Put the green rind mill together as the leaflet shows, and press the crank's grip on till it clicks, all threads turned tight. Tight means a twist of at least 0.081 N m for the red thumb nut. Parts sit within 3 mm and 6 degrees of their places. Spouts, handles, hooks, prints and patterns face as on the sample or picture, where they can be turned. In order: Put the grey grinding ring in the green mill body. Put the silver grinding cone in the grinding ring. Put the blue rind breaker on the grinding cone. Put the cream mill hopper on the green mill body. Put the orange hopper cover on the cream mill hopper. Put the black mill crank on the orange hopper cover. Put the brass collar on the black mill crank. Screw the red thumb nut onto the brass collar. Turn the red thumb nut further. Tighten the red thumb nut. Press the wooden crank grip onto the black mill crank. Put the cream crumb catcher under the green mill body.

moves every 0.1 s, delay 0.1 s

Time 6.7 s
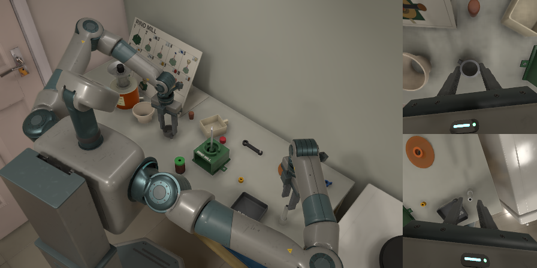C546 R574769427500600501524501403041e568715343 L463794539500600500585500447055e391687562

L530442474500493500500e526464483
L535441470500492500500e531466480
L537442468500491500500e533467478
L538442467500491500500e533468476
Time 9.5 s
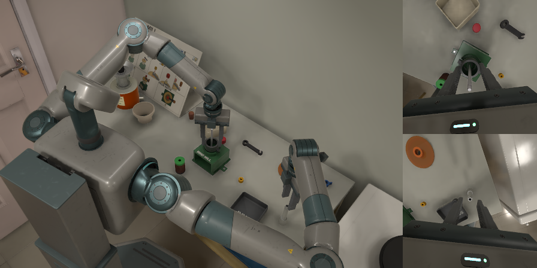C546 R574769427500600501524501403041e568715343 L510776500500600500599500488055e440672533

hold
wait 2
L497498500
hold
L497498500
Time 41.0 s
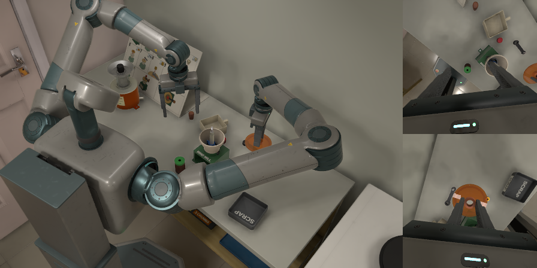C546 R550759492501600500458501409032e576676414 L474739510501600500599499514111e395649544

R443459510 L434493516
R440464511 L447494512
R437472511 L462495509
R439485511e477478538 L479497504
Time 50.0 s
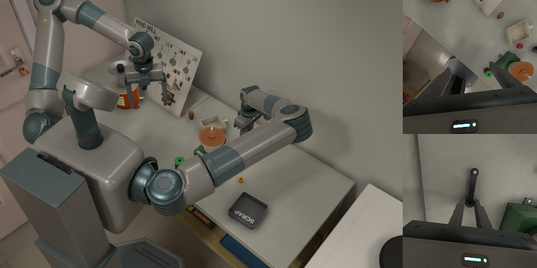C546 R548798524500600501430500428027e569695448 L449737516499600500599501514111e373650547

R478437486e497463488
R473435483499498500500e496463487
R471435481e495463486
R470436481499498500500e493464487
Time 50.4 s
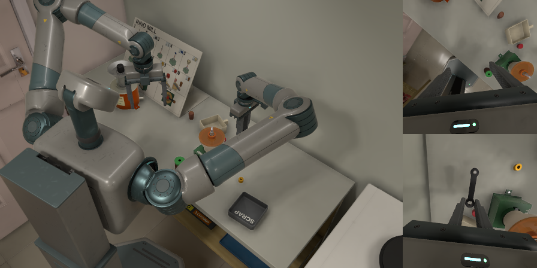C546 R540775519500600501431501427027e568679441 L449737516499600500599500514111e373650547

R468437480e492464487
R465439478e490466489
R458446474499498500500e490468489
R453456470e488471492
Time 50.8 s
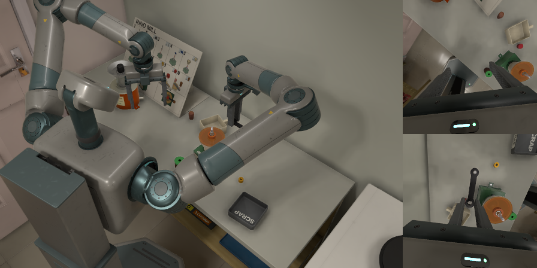C546 R528753512500600501432501426027e565666436 L449737516499600500599500514111e373650547

R453473470499498500500e489477496
R458488473
R470503481
R482512489
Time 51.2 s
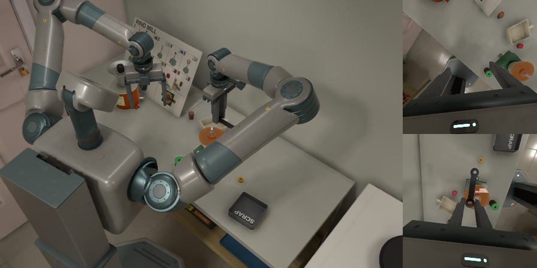C546 R514744503501600501434501425027e562660434 L449737516499600500599500514111e373650547

R491511495
hold
R498500499
R499499499
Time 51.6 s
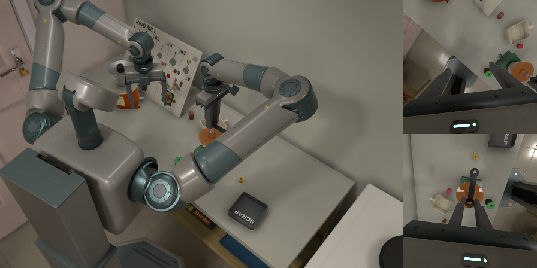C546 R510747500500600500434500425027e562660436 L449737516499600500599501514111e373650547

hold
hold
hold
hold
R500499499
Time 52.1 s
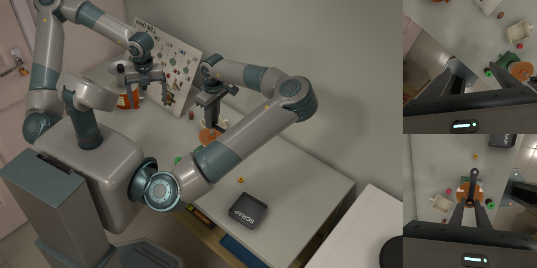C546 R510748500500600500434500425027e562660436 L449737516499600500599500514111e373650547

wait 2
R500503500
R500507500
R500512499
R499515499
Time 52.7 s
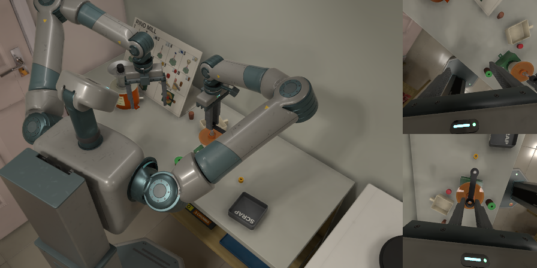C546 R510750501500600500434500425027e562661436 L449737516499600500599500514111e373650547

R499516499
R499516499
R499512499e501505505
R499508499e500503504
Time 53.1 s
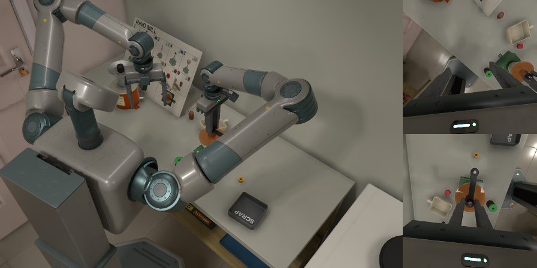C546 R510756501500600500434500425027e563664438 L449737516499600500599500514111e373650547

Re500501502
hold
hold
R500501499 L499499499
R500504499499499499500
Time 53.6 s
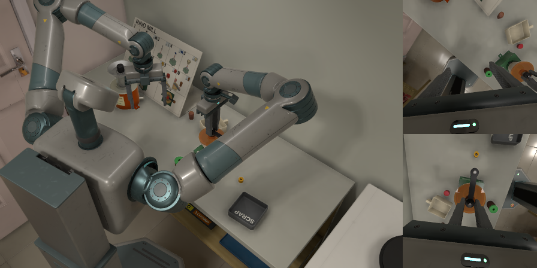C546 R510757501500600500434500425027e563665439 L449737516499600500599500514111e373650547

R499505499
R499504499
R499502499
R499501499500500500510
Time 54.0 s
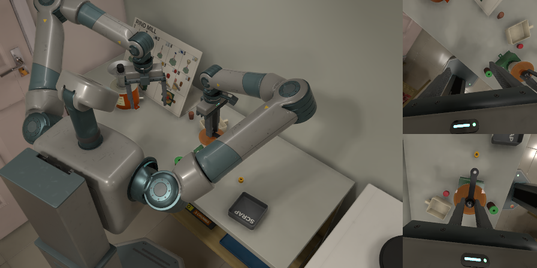C546 R510759500501600499435500424027e563666440 L449737516499600500599500514111e373650547

hold
hold
hold
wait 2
R499488499
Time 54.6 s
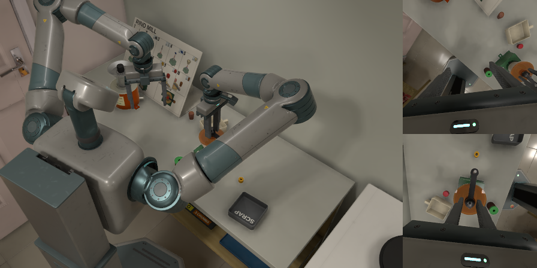C546 R510760500501600499435500424037e563666440 L449737516499600500599500514111e373650547

R500476498
R505464494e499484484
R511461488500498500510
R523469476500494500500
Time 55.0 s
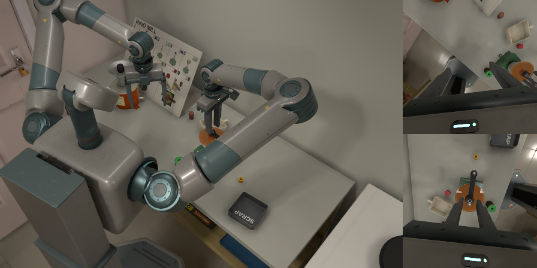C546 R511751500501600499435500424037e563663437 L449737516500600500599500514111e373650547

R535483465500490500500
R546495455500487500500e527518440
R551503451500486500500e527525434
R548510453500486500500e523528437
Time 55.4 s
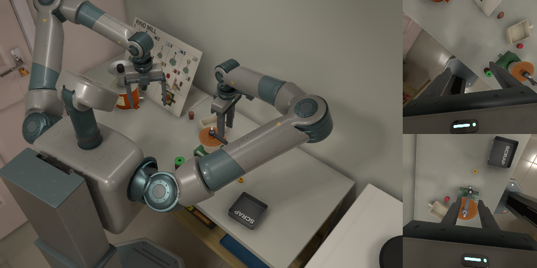C546 R524745487500600500445500417047e569664420 L449737516500600500599500514111e373650547

R541518460499486500500
R528534472499487500500
R516550484499486499500
R507564494500486499500e510531502
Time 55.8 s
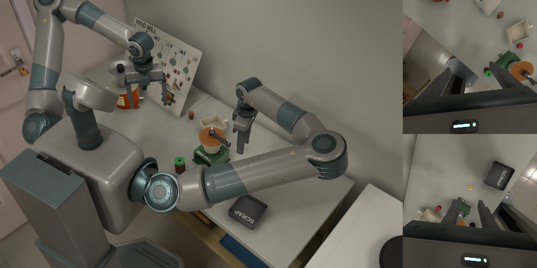C546 R538754474499600500460500408047e577675400 L449737516500600501599500514111e373650547

R501570498500486499500e508530512
R499570500500487500500e507529516
R498565499500488500500
R499552499
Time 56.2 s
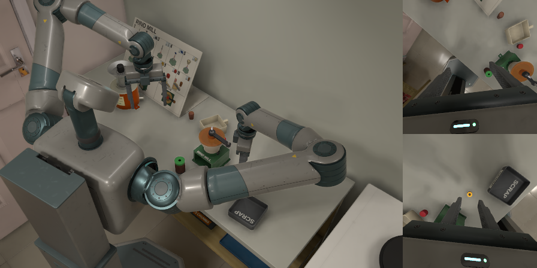C546 R539779473500600500476500403047e580686402 L449737516499600500599500514111e373650547

R498537499
R499519500501499500500
hold
hold
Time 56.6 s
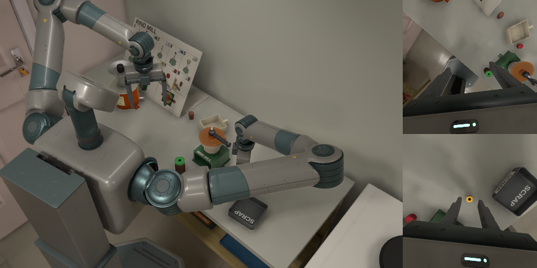C546 R539792473500600500481500402047e581694406 L449737516499600501599500514111e373650547

hold
hold
R499499500
hold
R498499500
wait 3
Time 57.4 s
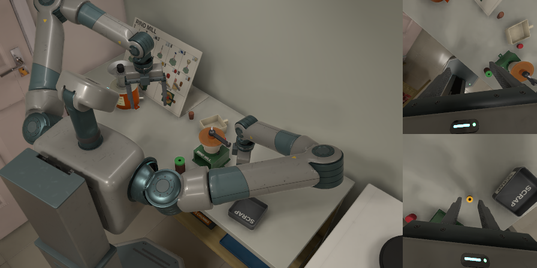C546 R539792473500600500481500402047e581694406 L449737516499600501599500514111e373650547

R499505500
R500511500
R500517500
R500518500e502519503
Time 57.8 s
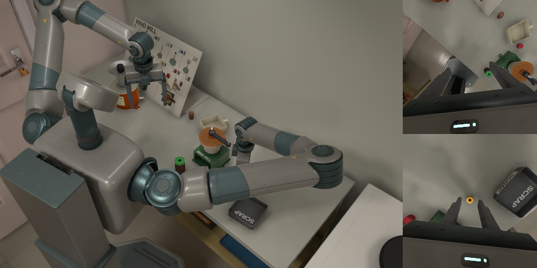C546 R539795473500600500481500402047e581695407 L449737516499600501599500514111e373650547

R499516500e502518503
R499511499
R499505500
hold
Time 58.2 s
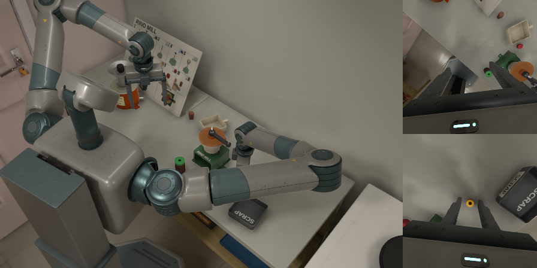C546 R539800474500600500481500402047e582700407 L449737516499600501599500514111e373650547

hold
R499499499500500499471
hold
hold
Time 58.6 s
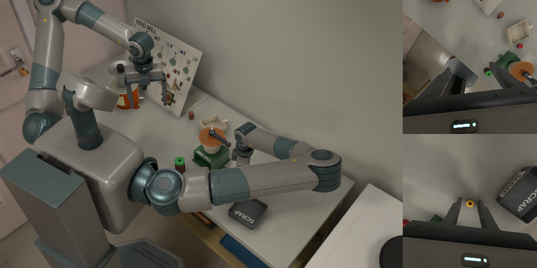C546 R539800473500600500481500402020e582701408 L449737516499600501599500514111e373650547

hold
R499499500500500500497
R499499500500500500496
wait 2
R499489500
R499477500
R499459502
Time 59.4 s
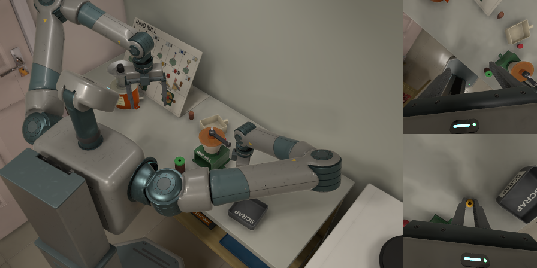C546 R539799474500600500481500402020e582699407 L449737516499600500599501514111e373650547

R499446507
R500439518e495469505
R502439530e492467518
R502442540e490468528
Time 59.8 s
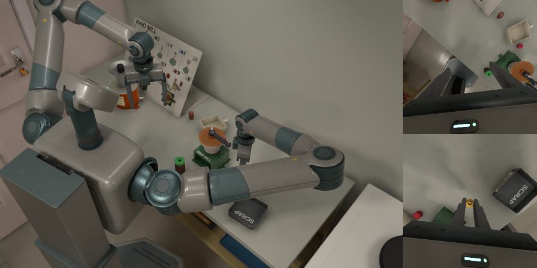C546 R540780477500600500481500402020e580690407 L449737516499600501599501514111e373650547

R500446545e488470534
R493450546e485472540
R484453544e483473541
R472457536e481474540
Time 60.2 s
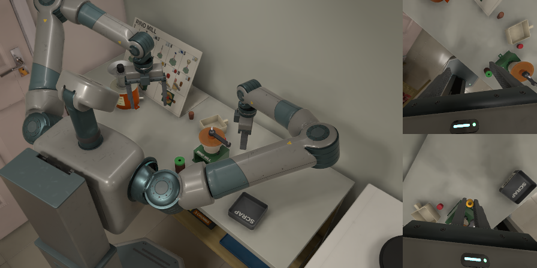C546 R539761493500600500481500402020e575679420 L449737516499600501599501514111e373650547

R462461528e480474537
R455469515e481477531
R451475504e483479524
R451483495e484482520
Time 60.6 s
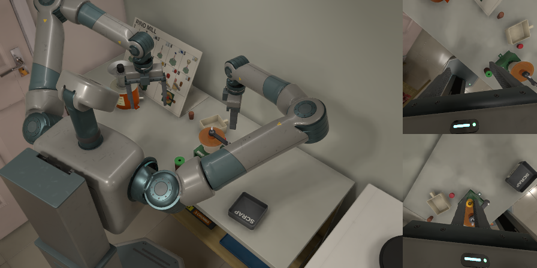C546 R528749503501600500481500402020e570672429 L449737516499600501599500514111e373650547

R454489492
R466499493
R479508496
R490509498
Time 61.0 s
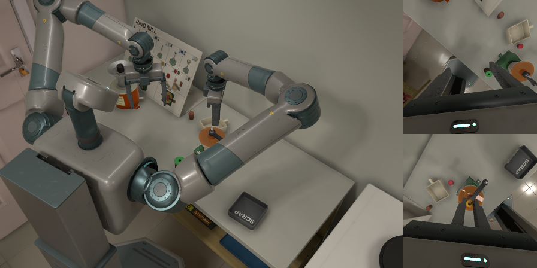C546 R512745501501600500481500402020e565666436 L449737516499600501599500514111e373650547

hold
hold
hold
hold
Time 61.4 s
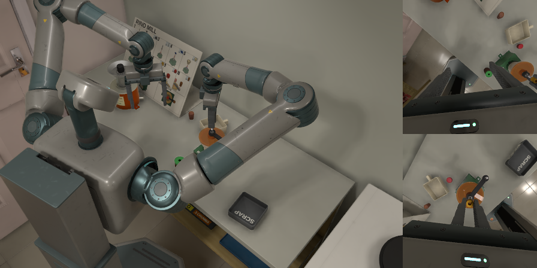C546 R510748501500600500481500402020e565667437 L449737516499600500599500514111e373650547

hold
hold
R500500499
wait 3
R500504499
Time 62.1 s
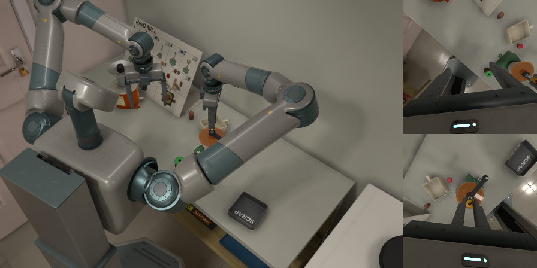C546 R510748501500600500481500402020e565667437 L449737516499600500599500514111e373650547

R499509498
R499516498
R499518499
R500517499
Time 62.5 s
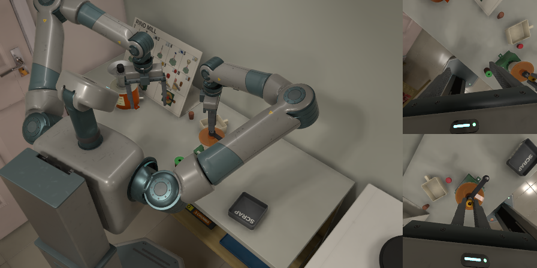C546 R510753500500600500481500402020e566669438 L449737516500600500599500514111e373650547

R499513499
R499508499
R499503499500500500512
hold
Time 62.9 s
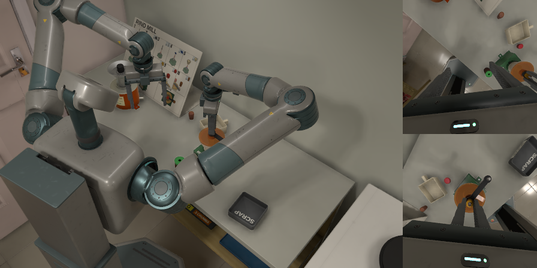C546 R510756500500600500481500402023e566671439 L449737516499600500599500514111e373650547

hold
hold
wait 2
R500488499
R500478501500499500500e496488497
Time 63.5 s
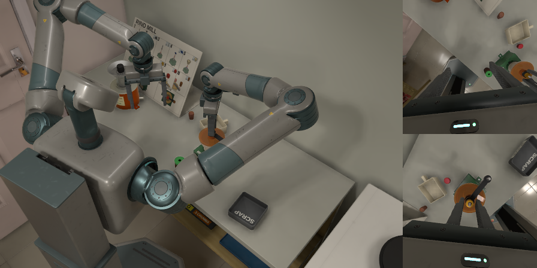C546 R510757500500600500481500402032e566672439 L449737516499600500599500514111e373650547

R502472506500496500500
R505475512500491500521
R510485522500478500500
R515496531500465500500
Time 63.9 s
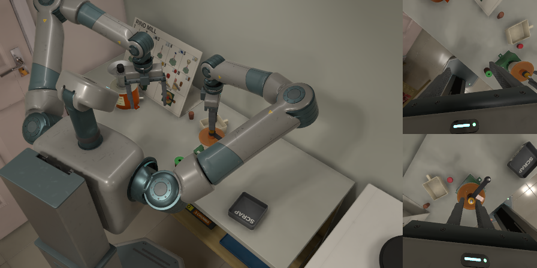C546 R511749502500600500486500401045e565668438 L449737516500600501599500514111e373650547

R519507540500456500500e498521523
R521515544500452500500e496524527
R520521542501451499500
R517527536501450499500
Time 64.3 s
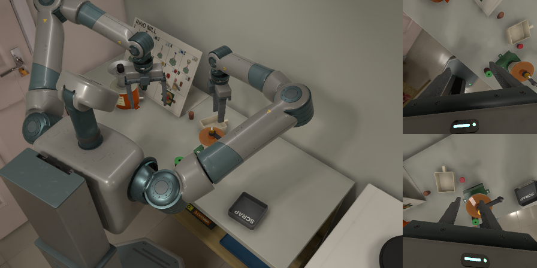C546 R518751518499600499541499409053e564676448 L449737516499600501599500514111e373650547

R512536525501450499500
R508544515501450500500e502534514
R503550507501450500500
R501553502501451500500
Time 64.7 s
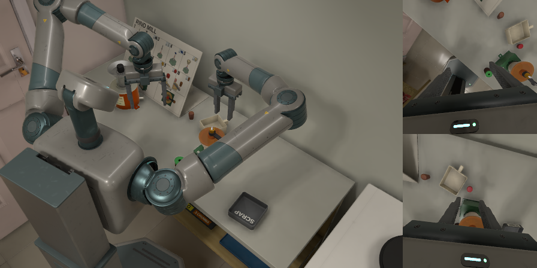C546 R523764526500600499586500449053e564688453 L449737516500600500599500514111e373650547

R499554500501454500500
R499551499501461500500
R499543499501474500500
R499532499e499518505
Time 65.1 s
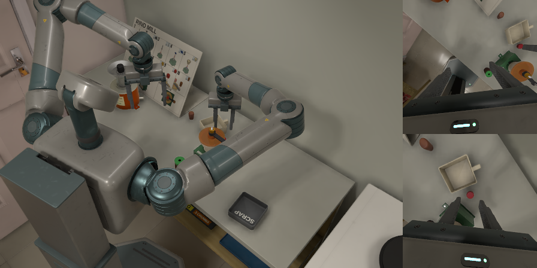C546 R523781527500600500600500496053e565698455 L449737516500600501599500514111e373650547

R499518499
hold
hold
hold
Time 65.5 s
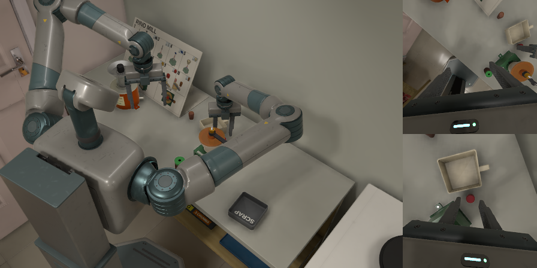C546 R523790527500600500600500507053e565702455 L449737516500600500599500514111e373650547

R501506500
R502514501500500499500
R501521500
R500523500
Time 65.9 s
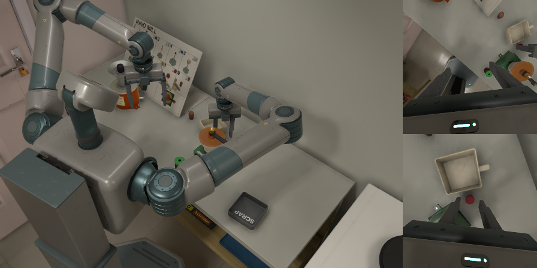C546 R523793527500600500600500507053e565704456 L449737516500600500599500514111e373650547

R500519499
R500513500
hold
R499502499
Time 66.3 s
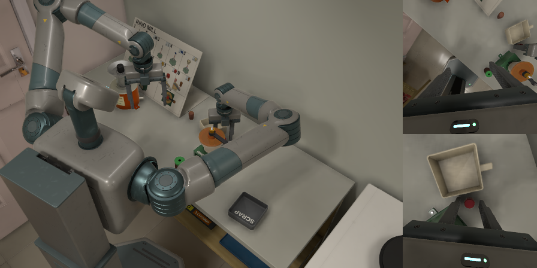C546 R523800527500600500600500507053e565708457 L449737516499600500599500514111e373650547

hold
R499499499500500500471
hold
hold
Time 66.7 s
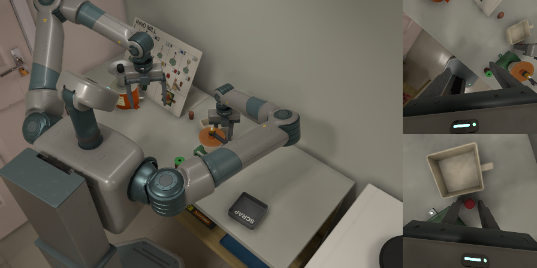C546 R523800527500600500600500507027e565708457 L449737516500600500599500514111e373650547

hold
hold
R500499499500500500497
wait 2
R499489499
R499477499
R499459500500496500500
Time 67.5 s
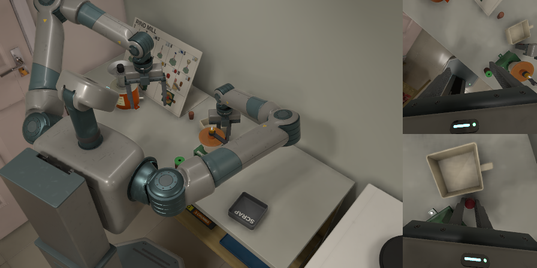C546 R523800527500600500600500507027e565708457 L449737516499600500599500514111e373650547

R499447499500493500500e500471496
R500436499500489500500e499465495
R499431499500488500500e498463494
R499429498500487500500e497464494
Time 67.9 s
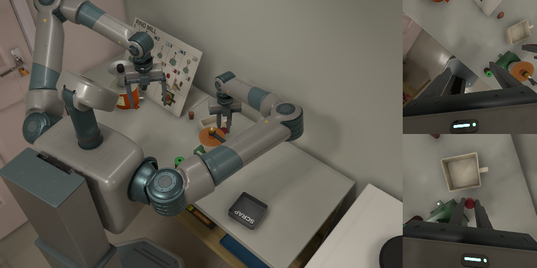C546 R523779527500600501599500516027e565695454 L449737516499600500599500514111e373650547

R497430496500487500500e496466494
R493438486500487500500e498469490
R487448475499487500500
R480460460499487500500
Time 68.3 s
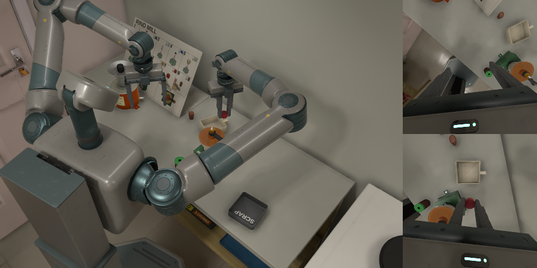C546 R522756525500600501595500532027e565683450 L449737516499600500599500514111e373650547

R475470449500487500500
R474480447500487500500
R476488451499489500500e507491480
R482499465499492500500e505497488
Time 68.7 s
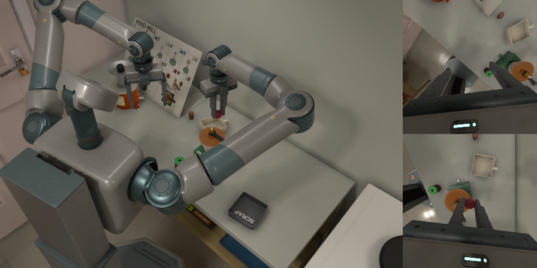C546 R515746510500600501589499545027e567679443 L449737516500600500599500514111e373650547

R488508478e503501495
R494509490
hold
hold
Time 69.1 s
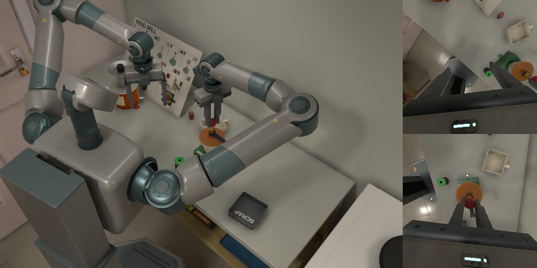C546 R510747501501600501586499552027e569678439 L449737516500600500599500514111e373650547

hold
R499506499
R500512499
R500514499
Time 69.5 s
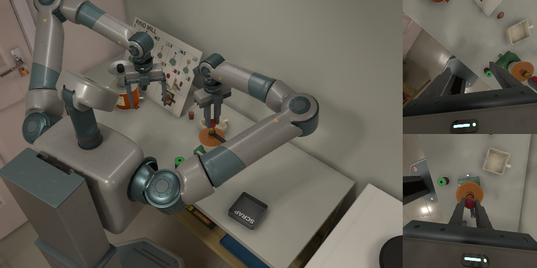C546 R510748500500600500586499551027e569678440 L449737516500600500599500514111e373650547

R500511500
R499506499
hold
hold
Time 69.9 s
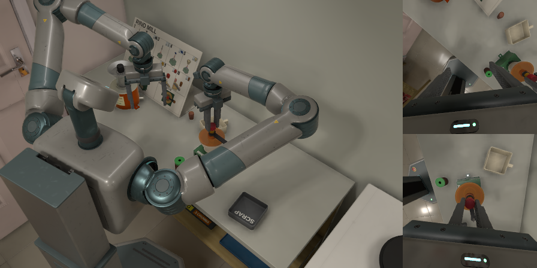C546 R510752501500600500586500551027e569681440 L449737516500600500599500514111e373650547

hold
R500501499500523500500
R500501499500546500500e498493499
R500502499500563500500
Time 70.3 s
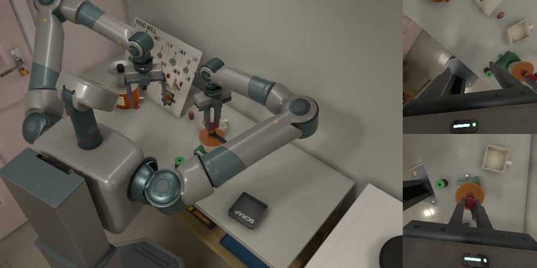C546 R510752501500600500595500530027e569680440 L449737516499600500599500514111e373650547

R500502499500568500500e496486498
R500502499500569500500
R500502499500569500500e495486499
R500502499500569500500
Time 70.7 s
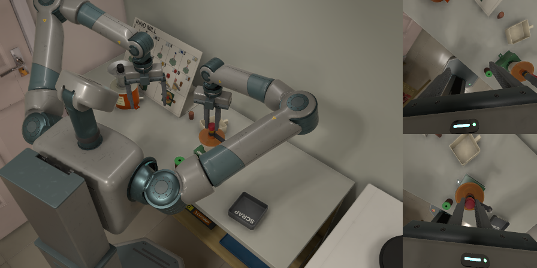C546 R510752501500600500591500458027e568676439 L449737516500600501599500514111e373650547

R500502499501570500500e494485499
R500502499501571500500
R500502499501572500500e493484499
R500502499500572500500
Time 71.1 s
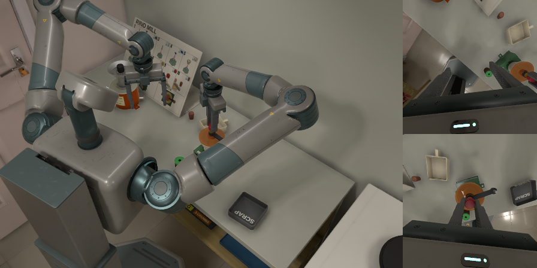C546 R510752501500600500517500401027e565669438 L449737516500600500599500514111e373650547

R500502499501572500500e492483498
R500502499501572500500
R500502499501572500500e490482499
R500502499500572500500
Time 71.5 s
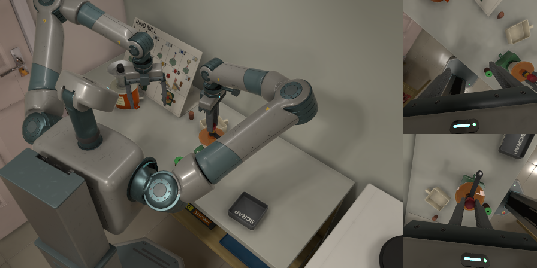C546 R510752501500600500443500418027e563664438 L449737516499600500599500514111e373650547

R500502499500572500500e488480500
R500502499501572500500
R500502499501572499500
R500502499500572500500e484478502
